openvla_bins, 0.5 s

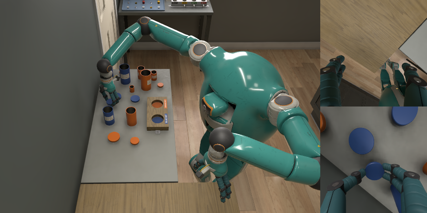R -270 -30 1541, -1 70 71, 78 45 -43, 34, tips 0 -25 144, 12 27 146, -12 26 146. L 176 261 999, -1 70 71, -59 -58 56, 126, tips 0 75 145, 12 -74 147, -12 -74 147. Base. Camera 1119, 1 -70 -71

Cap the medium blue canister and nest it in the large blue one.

116 53 160 128 138 136 38 128 128 128 128 128 128 128 128 128 128 128 128 128 128 128 255 128 128 128 128 128 128 128 128 128 128 128 128
